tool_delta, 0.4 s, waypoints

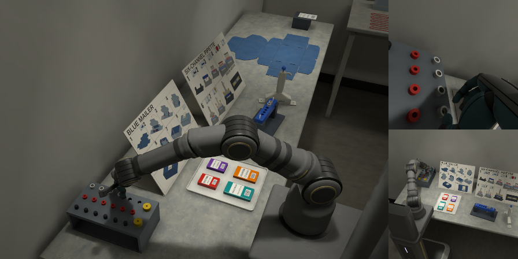R -221 882 769, 0 100 0, -43 0 90, 12, tips 14 22 91, 14 57 92, 5 37 62. Base. Camera 991, 1 63 78, 100 -2 0

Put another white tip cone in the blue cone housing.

R501500517499501500501t499500500i500500500m500500500
